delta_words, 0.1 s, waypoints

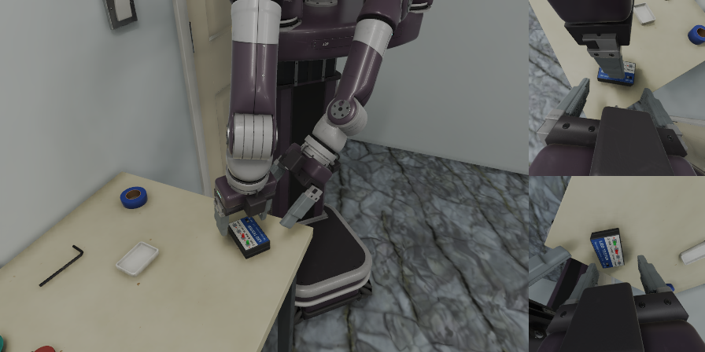R -50 486 499, -13 96 24, -87 1 -49, 72. L 14 490 542, -62 71 -34, -48 0 88, 94. Camera 559, -1 61 79, 100 1 0

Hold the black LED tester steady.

R down 2 tipnear 1 close 40 L left 1 down 3 near 1 tipaway 0
